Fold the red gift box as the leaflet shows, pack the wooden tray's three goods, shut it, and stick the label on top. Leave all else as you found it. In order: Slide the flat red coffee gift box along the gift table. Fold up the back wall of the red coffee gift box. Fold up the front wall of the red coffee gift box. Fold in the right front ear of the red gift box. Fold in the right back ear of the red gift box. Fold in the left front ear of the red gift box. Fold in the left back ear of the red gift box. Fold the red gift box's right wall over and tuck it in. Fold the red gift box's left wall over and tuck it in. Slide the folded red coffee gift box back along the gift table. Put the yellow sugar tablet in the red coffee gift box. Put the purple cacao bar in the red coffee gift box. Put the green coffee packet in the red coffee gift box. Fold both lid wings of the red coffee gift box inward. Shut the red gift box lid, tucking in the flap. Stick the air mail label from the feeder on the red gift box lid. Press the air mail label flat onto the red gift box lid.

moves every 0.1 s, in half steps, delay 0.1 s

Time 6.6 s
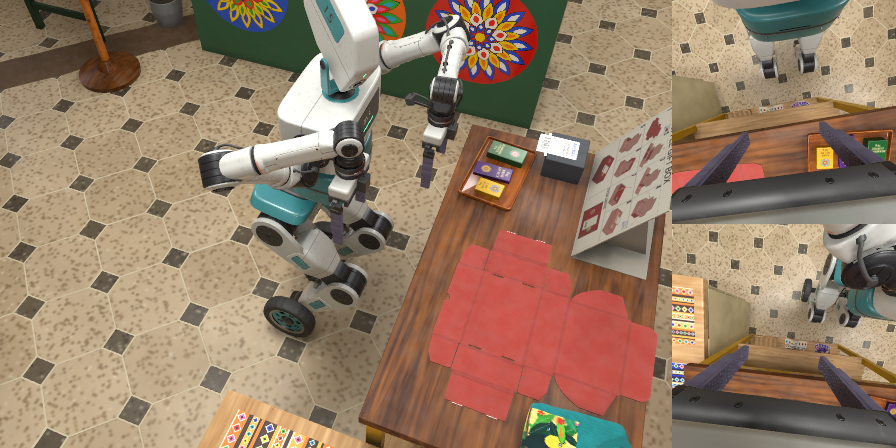C552 R506795487500600500541500591128e435752490 L564811544500600500541500591128e579757616

hold
R500496500 L500496500
R500486500e500486500 L500486500e500486500
R500472500e500470500 L500470500e500470500
R500460500e500460500 L500458500e500460500
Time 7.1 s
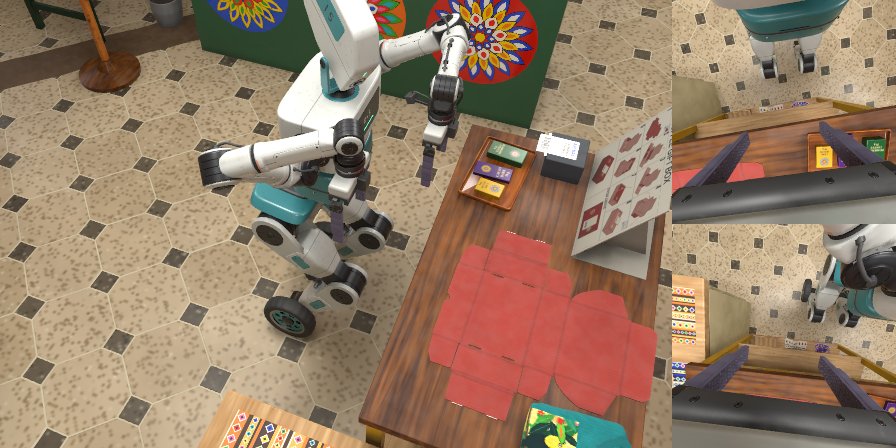C552 R506793487500600500541500591128e435750490 L564809544500600500541500591128e579755616

R500450500e502456501 L500450500e498456499
R500450500e502456501 L500452500e498456499
R500458500e500458500 L500458500e500458500
R500460500e500458500 L500460500e500458500
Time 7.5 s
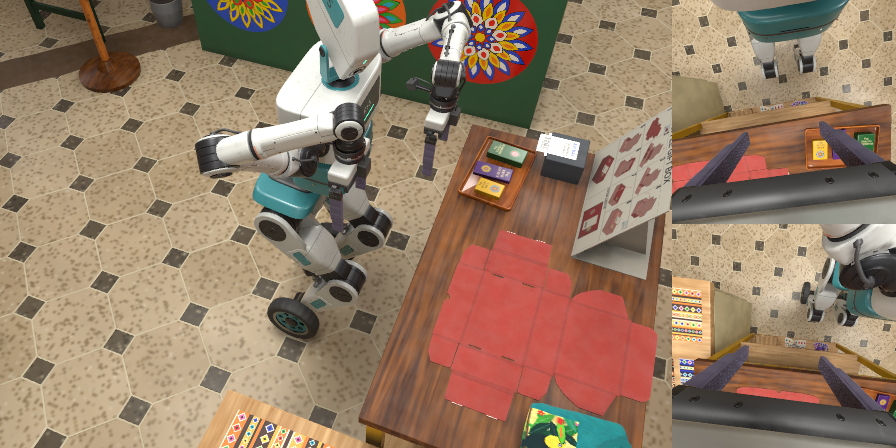C552 R506782487500600500541500591128e435741490 L564798544500600500541500591128e579746616

R500460500e500458500 L500460500e500458500
R500458500e500458500 L500458500e500458500
R500458500e500458500 L500458500e500458500
R500458500e500458500 L500458500e500458500
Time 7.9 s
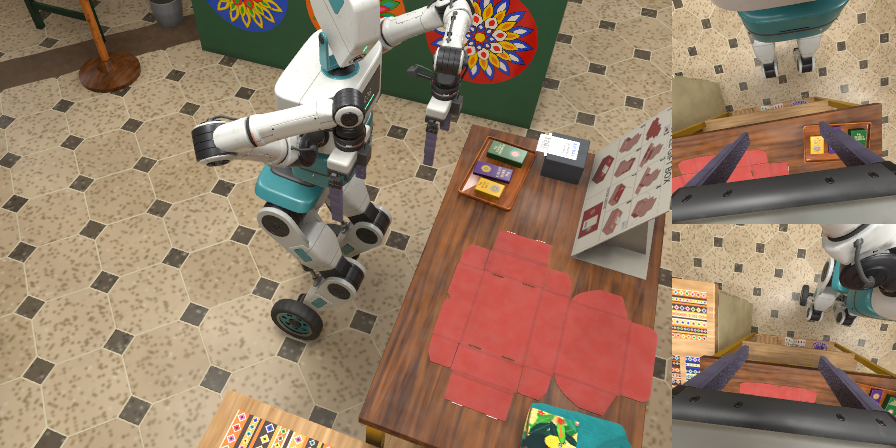C552 R506774487500600500541500591128e435731490 L564790544500600500541500591128e579736616

R500460500e500458500 L500460500e500460500
R500462500e498460499 L500464500e502460501
R500472500e498464496 L500472500e503462502
R500486500e498480496 L500484500e503478502
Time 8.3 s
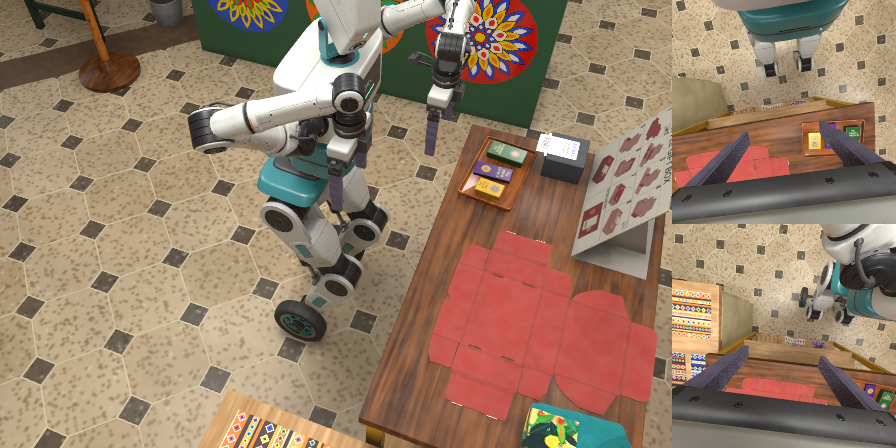C552 R506764487500600500541500591128e435722490 L564780544500600500541500591128e579727616

L500496500
hold
hold
hold
hold
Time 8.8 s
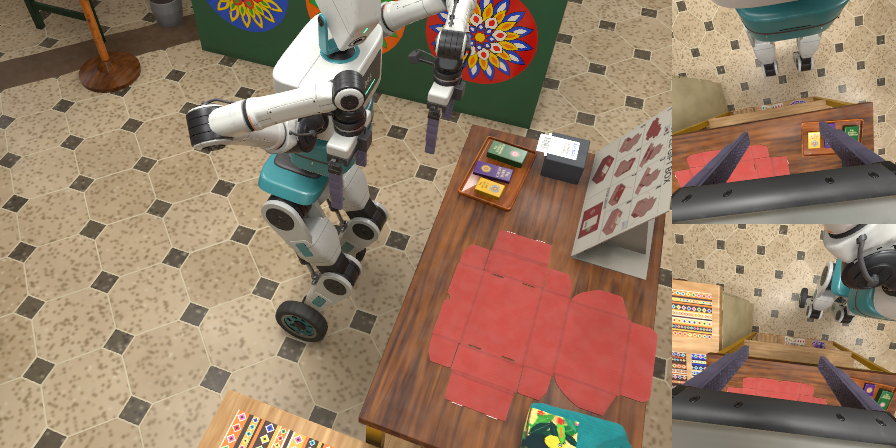C552 R506763487500600500541500591128e435720489 L564779544500600500541500591128e579724616

B499500497
B496500489
B492500479
B487500469
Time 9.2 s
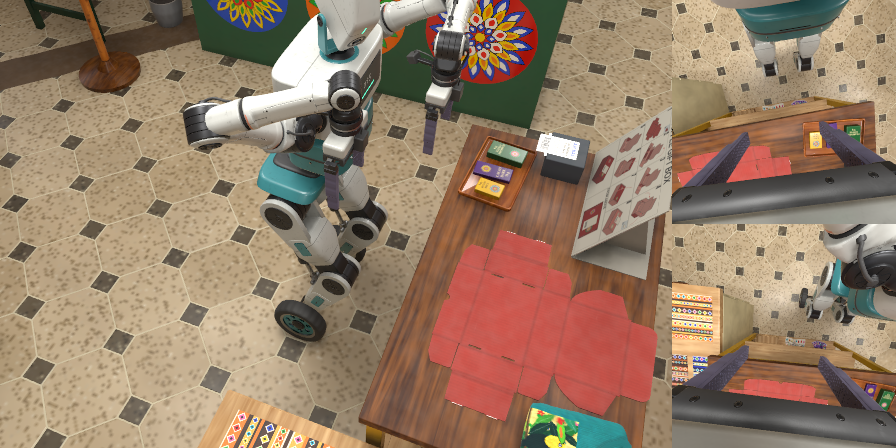C552 R503763487500600500543500590128e433720490 L562779542500600500543500590128e579724615

R496498500 B483501459
B480501450
L498500499 B478501442
B475501435
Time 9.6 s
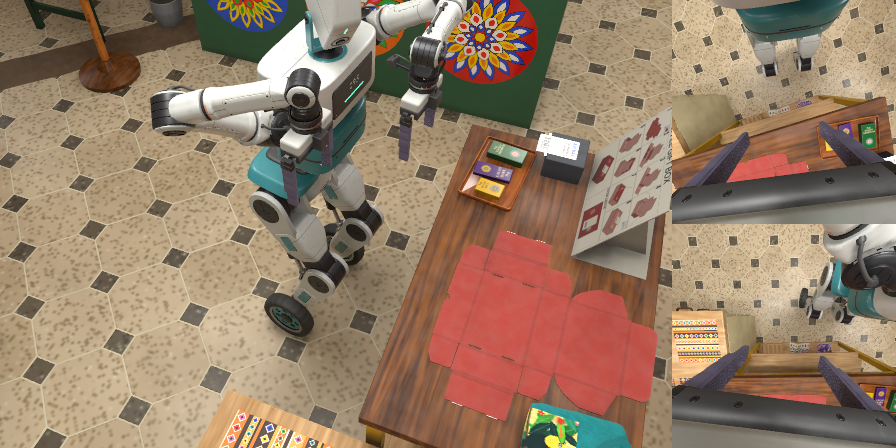C552 R481763489500600500555500584128e414720501 L547779536500600500555500584128e574724607

L498500499 B473502430
R498500501 L498498501 B471502427
B470502424
B470502422
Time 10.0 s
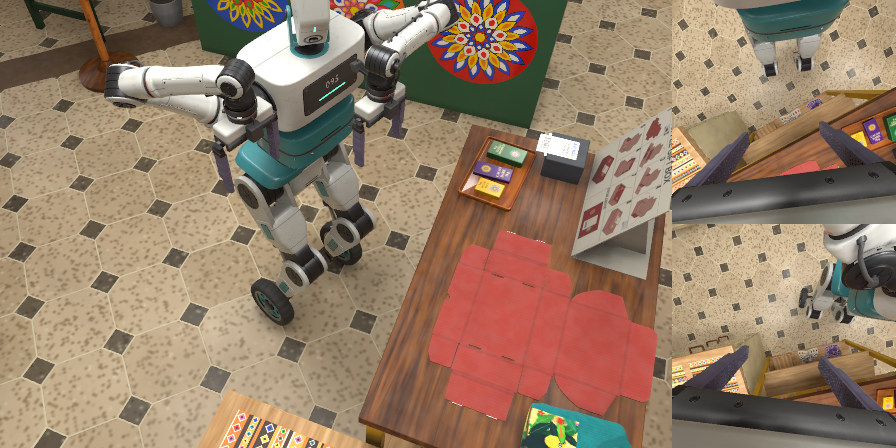C552 R447763500500600500572500570128e385720525 L522779531500600500572500570128e564724594

B470503423
B471502425
B472502428
B474502433
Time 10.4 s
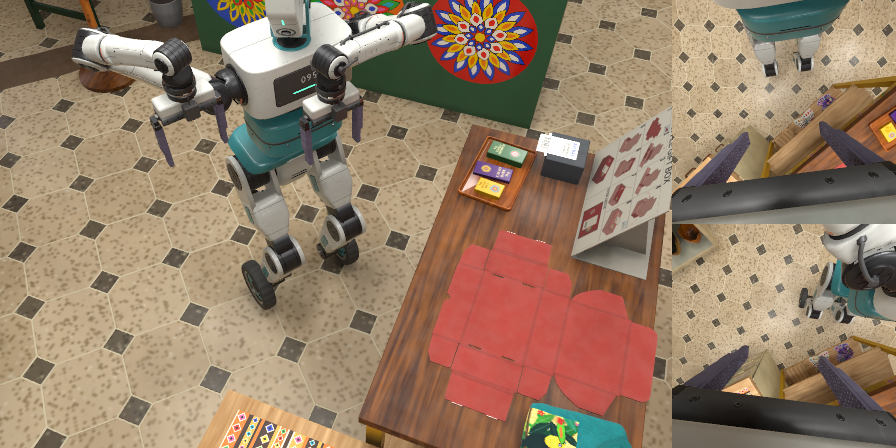C552 R414763519500600500586500551128e360720558 L494779531500600500586500551128e550724582

B476501439
B479501446
B482501454
R502500499 B486501463
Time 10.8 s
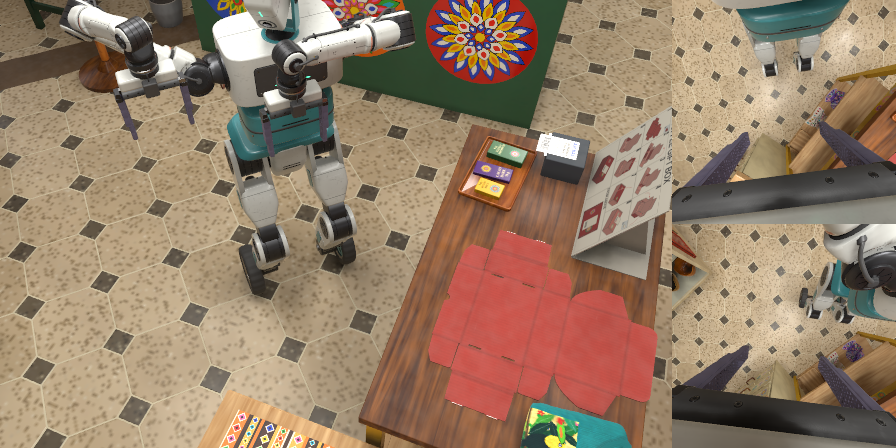C552 R392763538500600500594500534128e345720588 L473779536500600500594500534128e537724576

B490500473
R503500497 B494500484
L504500499 B498500493
L504500499 B504500496
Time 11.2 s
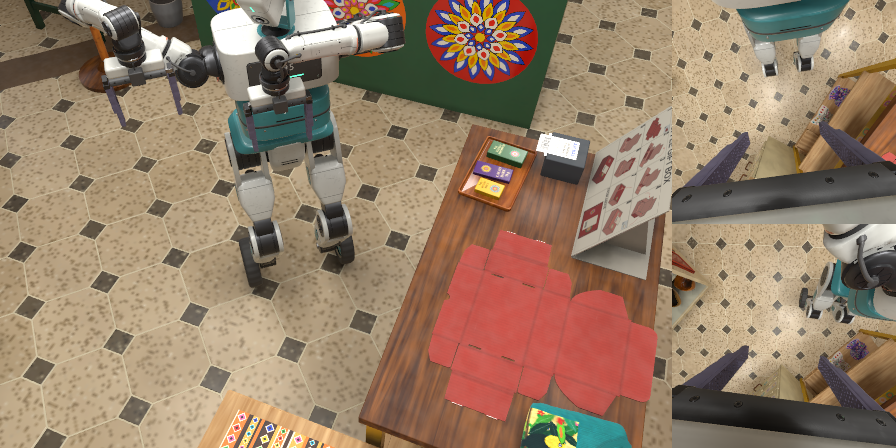C552 R385763547500600500596500527128e341720603 L465779539500600500596500527128e530724574

B512500493
B522500487
B531499481
B539499476
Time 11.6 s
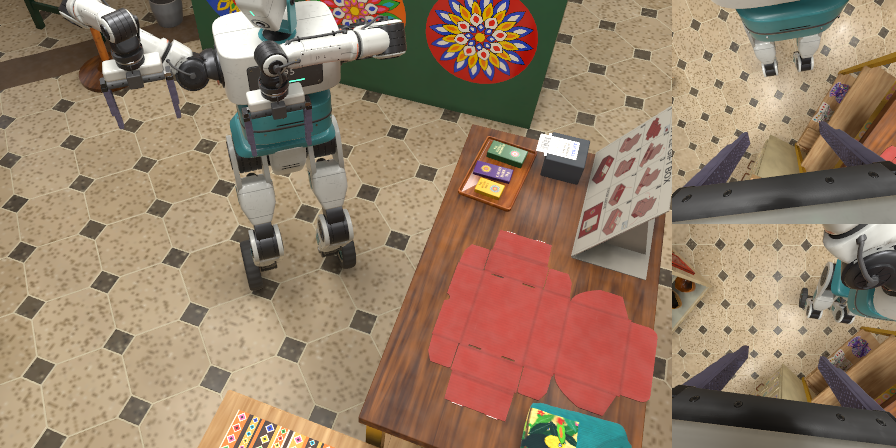C552 R384763544500600500597500525128e342720601 L465779534500600500597500525128e531724567

B546499472
B552499468
B557498465
B561497462
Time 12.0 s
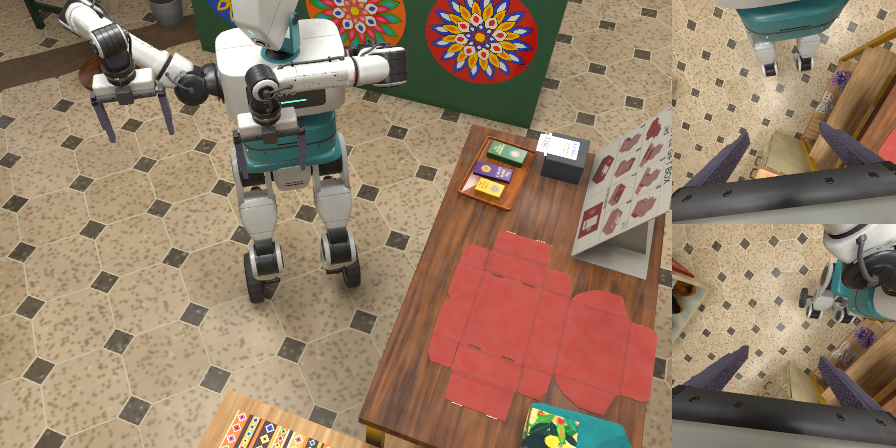C552 R381763528500600500599500515128e344720591 L460779511500600500599500515128e530724541

B565497460
R498500501 B567498459
B567498459
B567497459
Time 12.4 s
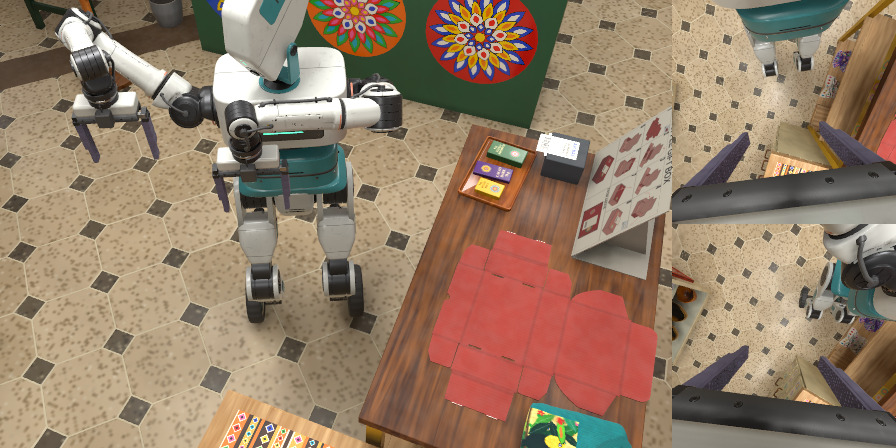C552 R376763512500600500600500505128e346720577 L453779486500600500600500505128e524724505

L498500501 B565497460
B562498461
B558498464
B553498467
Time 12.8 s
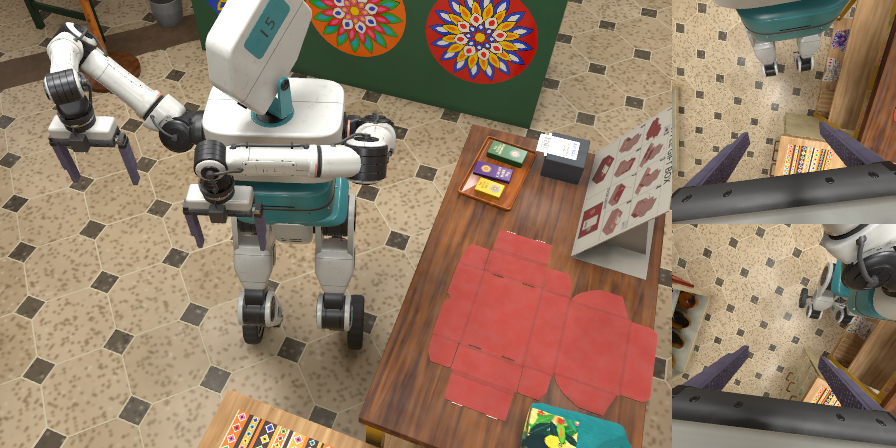C552 R368763495500600500600500492128e346720563 L440779459500600500600500492128e514724469

B547499471
B540499476
B532499481
R501500501 B523500485
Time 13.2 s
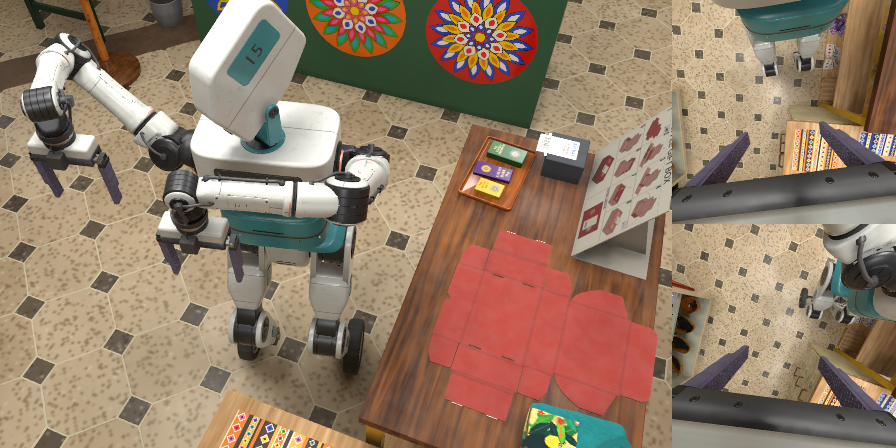C552 R360763481500600500598500482128e345720552 L429779438500600500598500482128e504724443

R500500500 B515500490
hold
B501500503
B500500510
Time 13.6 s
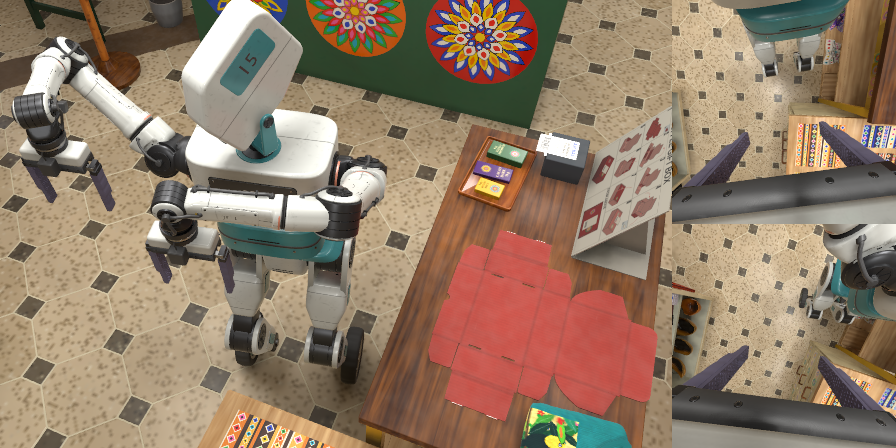C552 R358763478500600500598500480128e345720548 L425779434500600500598500480128e499724435

B500500518
B501500525
R501500499 L501500499 B502500532
B502500538
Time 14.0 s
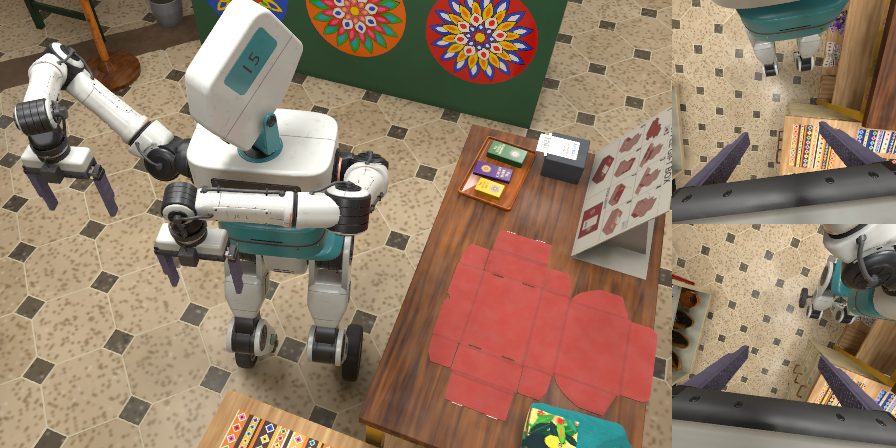C552 R360763472500600500599500486128e344720542 L431779432500600500599500486128e504724437

B502500545
B503500551
B503500557
R502500499 L502500499 B503501562
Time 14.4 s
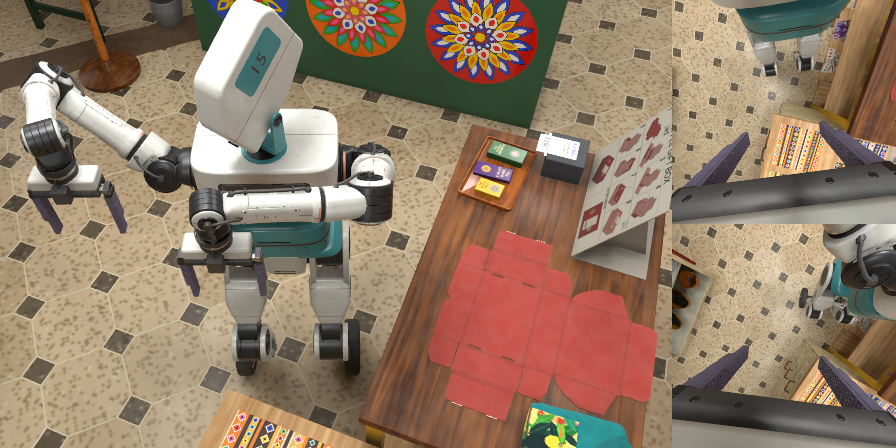C552 R369763457500600500600500501128e342719525 L444779427500600500600500501128e515724443

B503501566
B503500570
B503500574
B503500577
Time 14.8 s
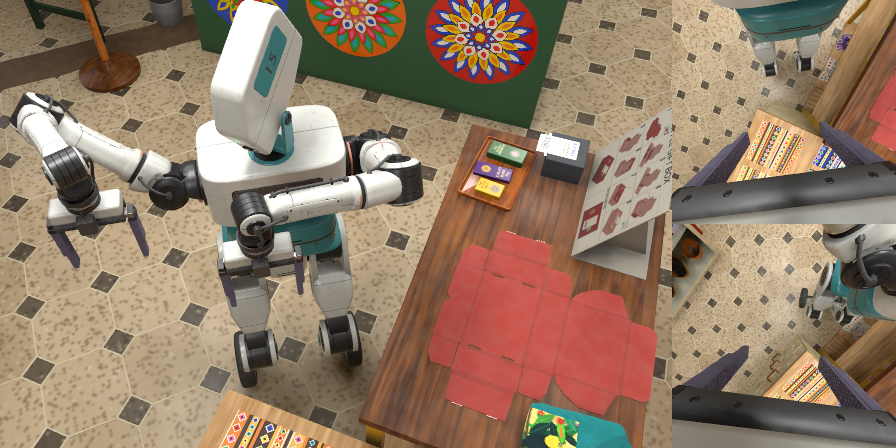C552 R384763438500600500598500522128e343719500 L464779425500600500598500522128e530724454

B503500579
B503500581
R500500500 L500500502 B504500581
B504501581
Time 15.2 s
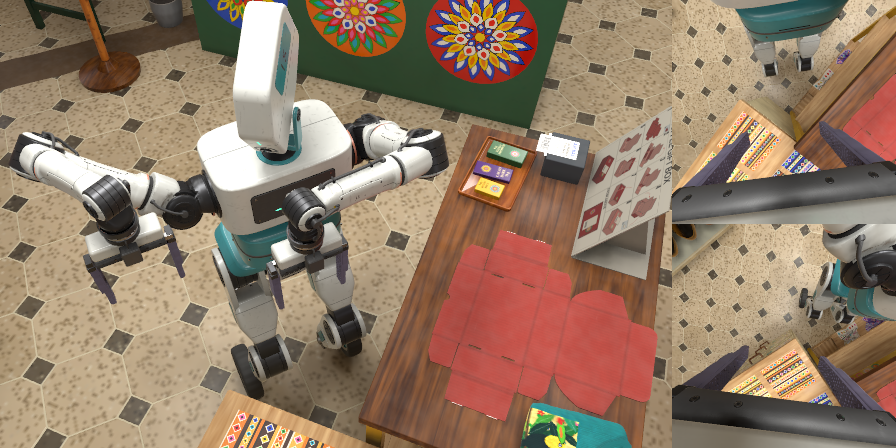C552 R407763420500600500589500545128e352719471 L488779428500600500589500545128e544725472

B503501581
B503500580
B503500577
B503500575
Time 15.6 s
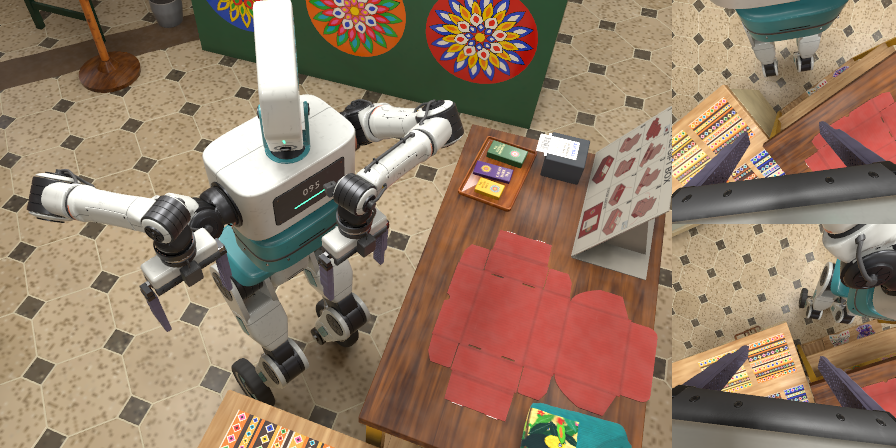C552 R434763409500600500575500566128e368719444 L510779436500600500575500566128e553724493

B503500572
L500500500 B503500568
B503500563
B503500558
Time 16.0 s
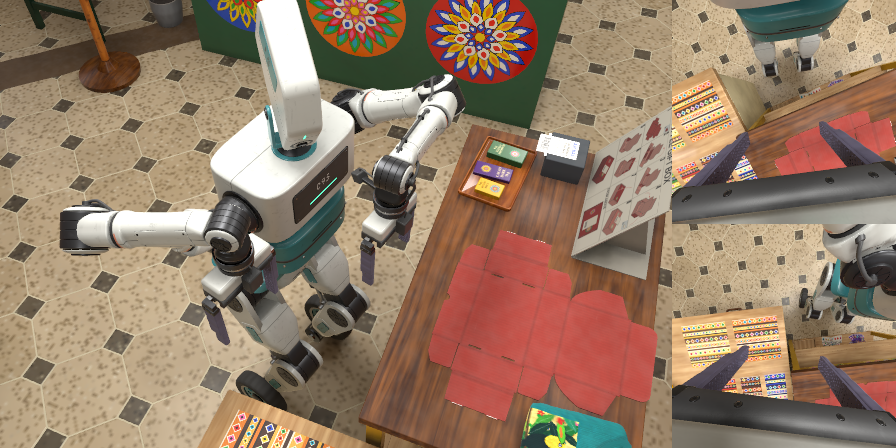C552 R459763404500600500559500581128e387719424 L527779448500600500559500581128e557724513

B502500553
B502500547
B502500541
R498500499 B502500534
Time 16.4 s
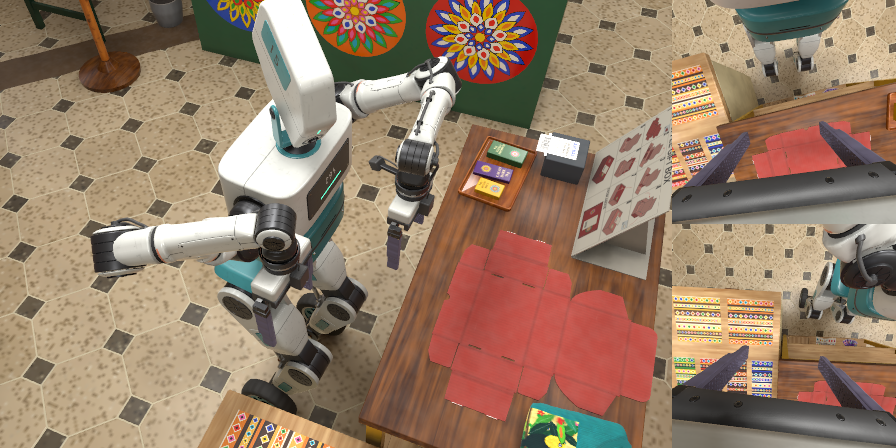C552 R477763405500600500546500589128e404719412 L537779458500600500546500589128e557725529

B501500527
L498500499 B501500520
B500500512
R498500499 L499500497 B500500505
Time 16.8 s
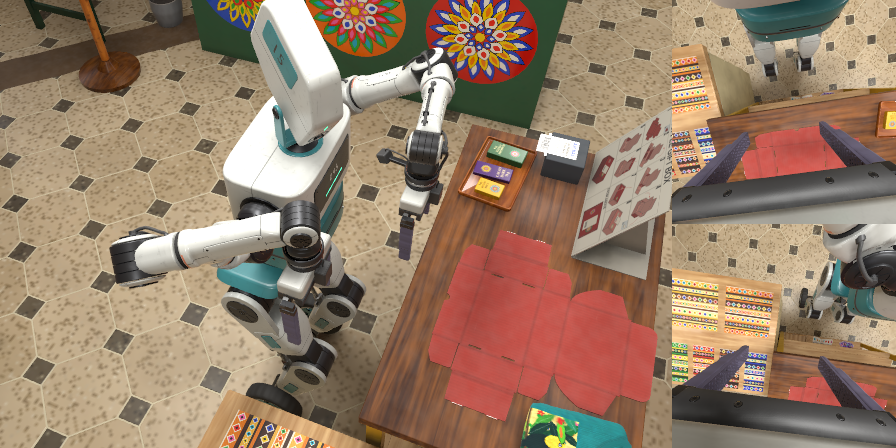C552 R486763406500600500539500592128e414719407 L542779464500600500539500592128e555725536

hold
hold
hold
hold
E507503
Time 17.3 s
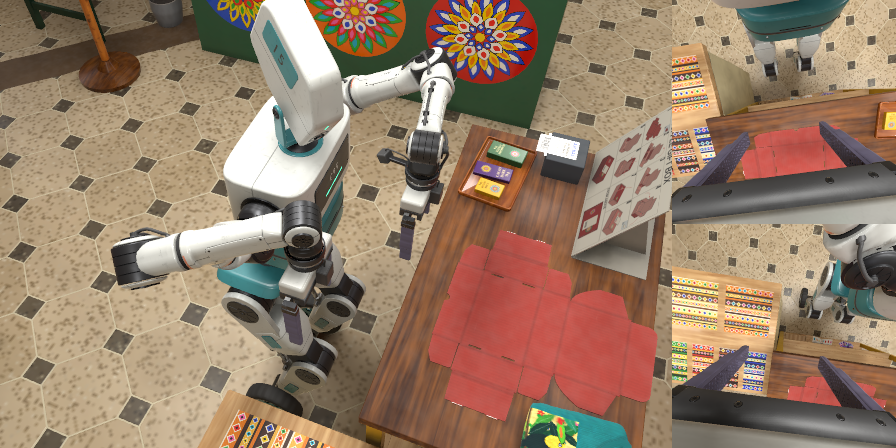C552 R486763406500600500538500592128e415720406 L542779464500600500538500592128e555725537

E530512
E562525
E592538
E607544
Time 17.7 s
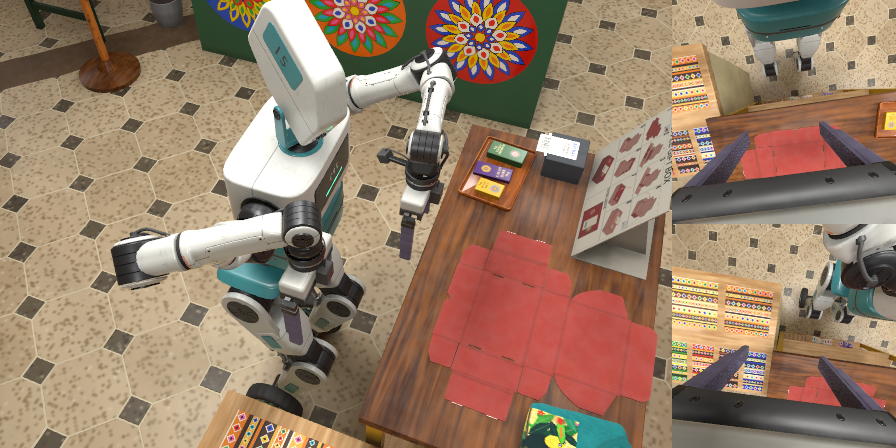C552 R486763406500600500538500592128e415720406 L542779464500600500538500592128e555725537

E603543
E580533
hold
hold
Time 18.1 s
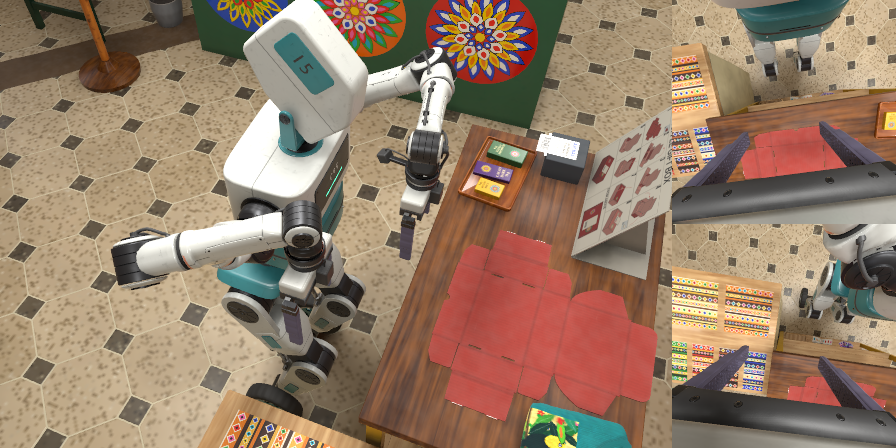C552 R486763406500600500538500592128e415720406 L542779464500600500538500592128e555725537

hold
hold
hold
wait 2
R503530460498518494500 L550510495495494487500
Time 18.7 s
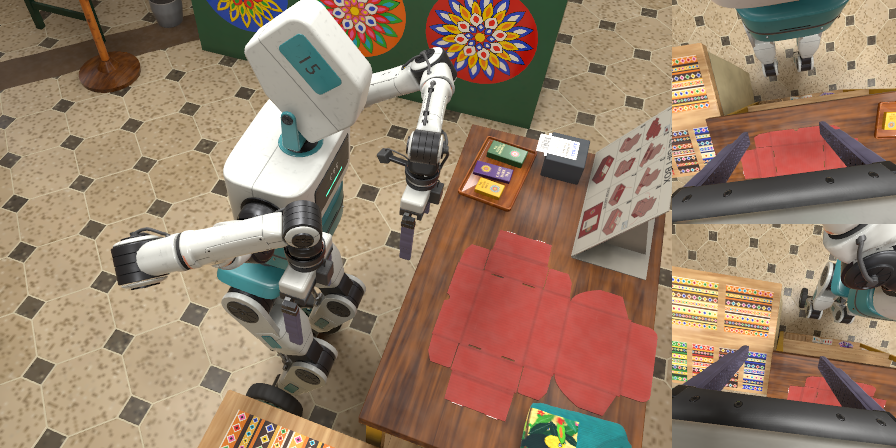C552 R486763406500600500538500592128e415720406 L542779464500600500538500592128e555725537

R507558422497534486500 L599518489487488473500
R510570409498540484500e472556475 L616518487484486467500
R515570411498544484493e476546484 L617514489484488467500e507496527
R519570414497548482500e479540487 L617506495485490465500
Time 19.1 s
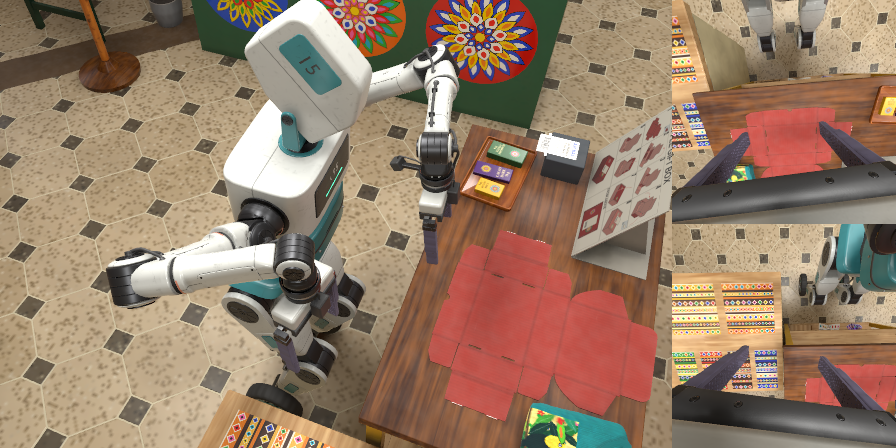C552 R487773392508600498556497583128e411728402 L559782462516598493531502595128e557725541

R523572419499550481479e481534491 L616502498485492465496
R530574425501552480500e489524494 L616496498485494465500
R538572430502554478475e495518493 L614492498485496463487
R543572437505556476500e502516488 L613486501486500460500
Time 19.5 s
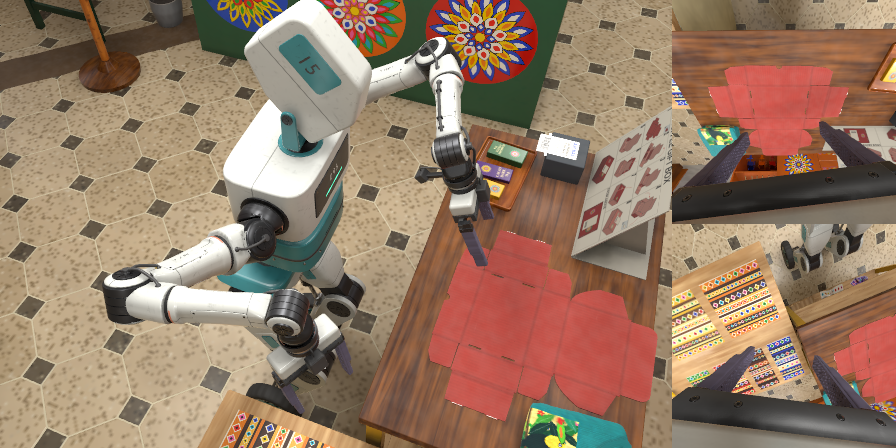C552 R492789375520598493582487556107e407736399 L585783461542590484526505596128e559725547

R550570447507558475483e509512485 L609480503486502460478
R559568458509558475500 L606474500488504460500
R566566471512558476482 L601470499490508459489
R574562485515560474500 L594466498489512457500
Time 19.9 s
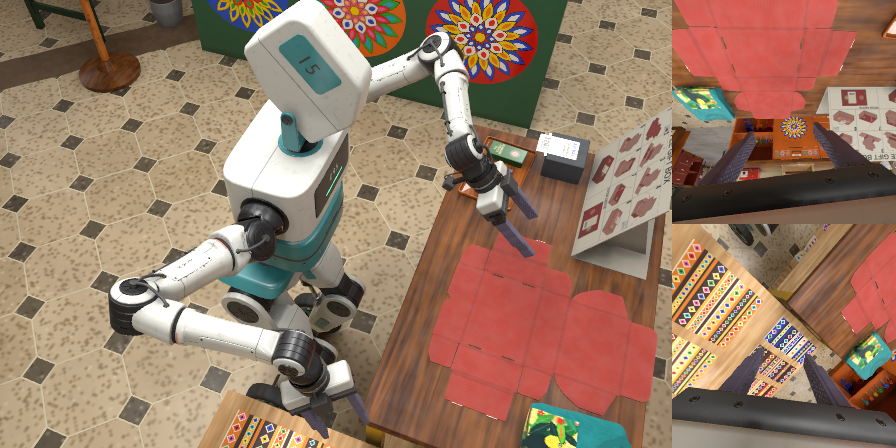C552 R503805363533594488594469516073e410739395 L610779461566571475529507595106e561726553

R580558495517560473483 L585462497490514454488
R586552508517556473500 L573458494494518453500e509508527
R587548516518554475482 L557456487497522456487
R578536522518546480500 L540462486499522461500
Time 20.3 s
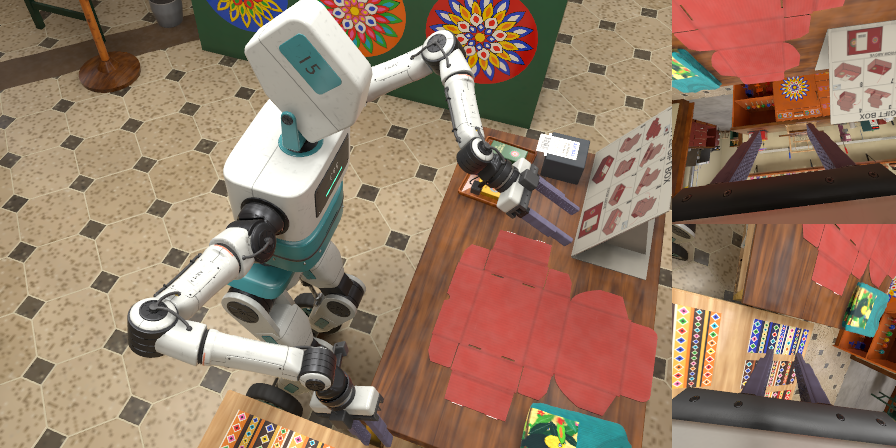C552 R520818362543588482583453471038e418746387 L629771461582544463541501591083e564729559

R568528524517536482500 L524472486501520467500
R561524522515532483480 L515472485502520469488
R567524526517536484500e563668489 L508474482505524465500
R582524535519540483500 L499476477508530462487
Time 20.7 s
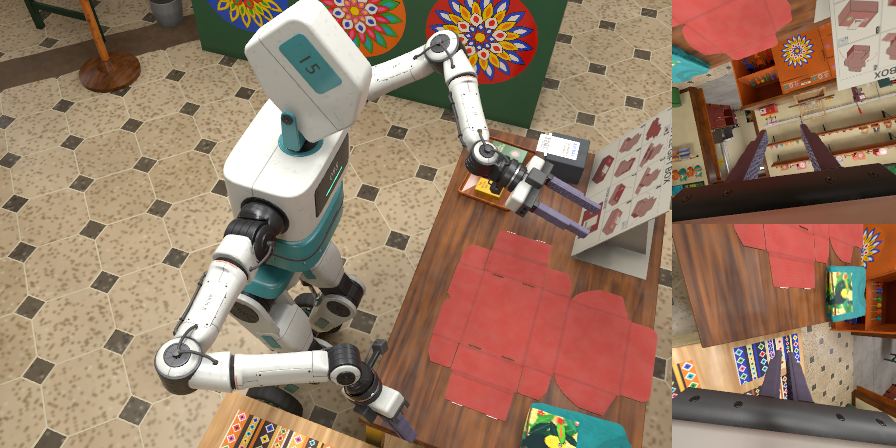C552 R536826367549585480563449441000e427771379 L636764457583522449554487583058e566732564

R592524544521542483500 L489484472511532459500
R594522550523544482500 L477490471515534457488e513530521
R597520551525542483500 L463498468519536457500e511528521
R597518551525542483500 L457508468521538457487e512532523
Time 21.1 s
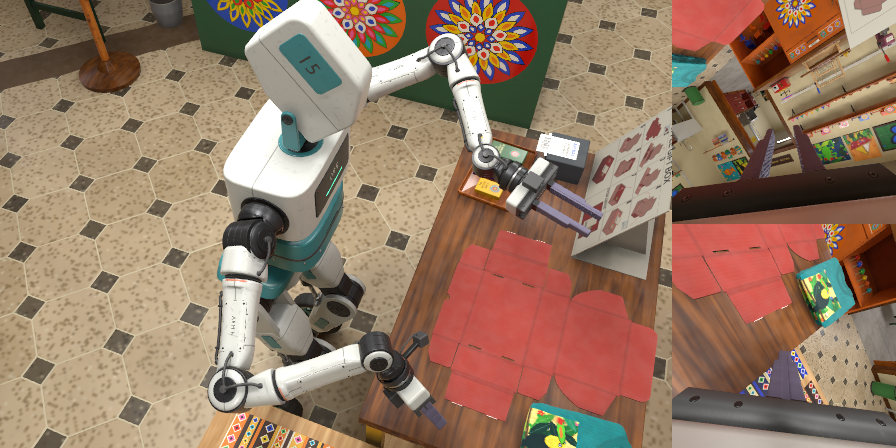C552 R555831376553582477534455417000e449800382 L633760451573503431565462566033e569738568

R597516551526542485500 L450522469524538458500e511536521
R596514549527542487500 L448534474526536459489
R598512544527542487500 L445542477529534460500
R600512539528542489500 L447552483532532461492
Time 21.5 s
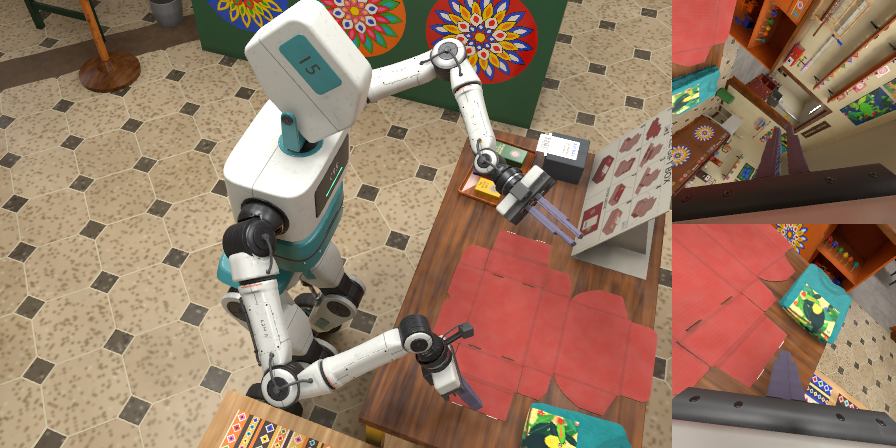C552 R574834386554581477504469405000e473812392 L624764445553498415564435542010e571745573

R599512526531544491500e596490549 L450562488533532460500
R598510512534546493500e587462533 L456570494535532459500
R568506502524534495500e557462518 L463578500536528461500
R525502498509514496500e519482503 L470584506538526461500
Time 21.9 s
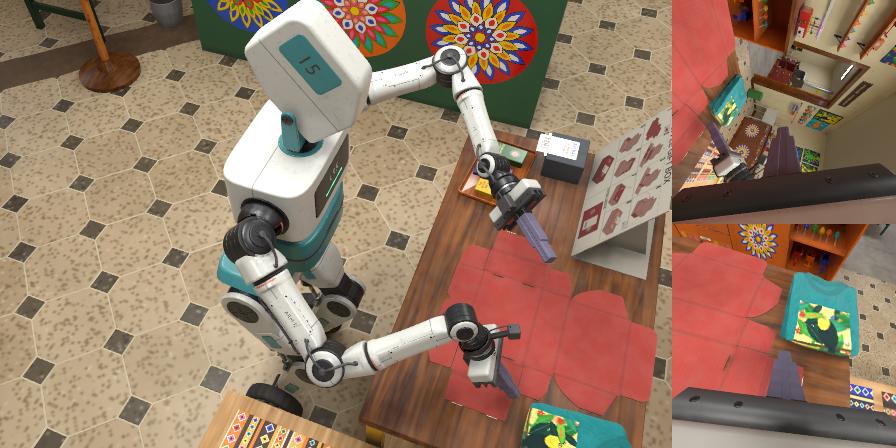C552 R599837393551583477466495406000e495809402 L611778442529510405543410504000e573754576

L479586511540524462500
L491588519540522462500
L502588525540520462500
L513588531543518463500
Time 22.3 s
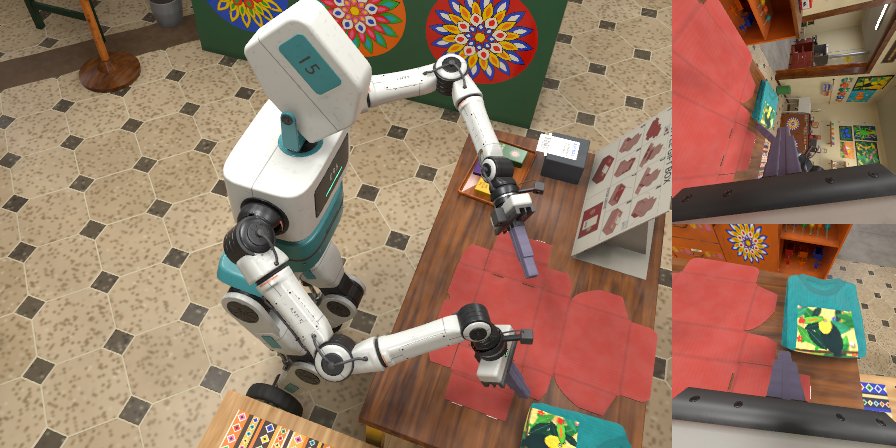C552 R602837393551583478460500408000e497807403 L607798444517532407512405470000e574761578

R500500500 L524584538543516463500
L535582542543514463500
L546576548546510464500
L553568556546508466500e499474477
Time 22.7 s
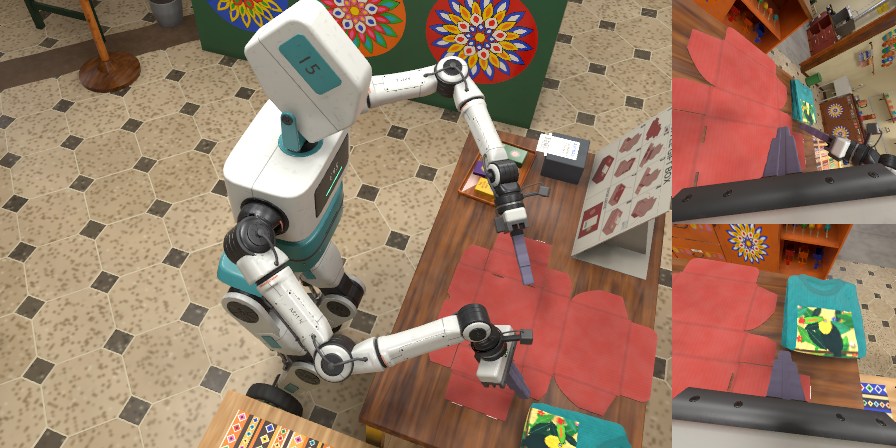C552 R602837393551583478460500408000e497807403 L611815452518553417484418444000e574760575

L562558561547504468500e498476475
L569552567547502468500e498474468
L570542571546500470500
L572534574547496472500e499490472
